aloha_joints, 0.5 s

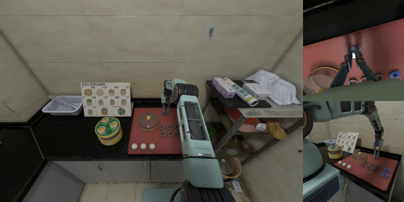R joints 4 72 7 49 -9 59 4, 698 -12 37, -1 0 -100, -1 -100 0, 12. Torso joints 384. Base. Camera 4 133 763, 75 -2 -66, -2 -100 0
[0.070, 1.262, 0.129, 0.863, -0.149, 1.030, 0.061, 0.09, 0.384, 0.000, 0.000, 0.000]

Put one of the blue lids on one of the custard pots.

[0.069, 1.233, 0.130, 0.880, -0.147, 1.041, 0.064, 0.00, 0.384, 0.000, 0.000, 0.000]
